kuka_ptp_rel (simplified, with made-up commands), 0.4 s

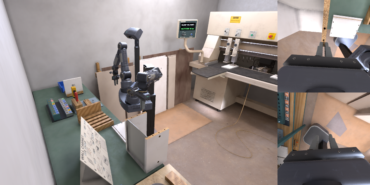R joints 64 1 -1 136 -19 26 -4, 151 -418 82, 0 0 -100, -71 -71 0, 34. L joints -44 -35 -74 65 -52 104 -33, 104 668 334, 0 0 -100, 34 -94 0, 6. Torso joints 577. Base. Camera 396 1665 946, -23 -87 -43, -97 26 -1

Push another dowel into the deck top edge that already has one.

L: PTP_REL {A1 0.41, A2 -0.64, A3 -0.20, A4 1.50, A5 -0.19, A6 -1.23, A7 0.44}
L: GRIP(0.0)
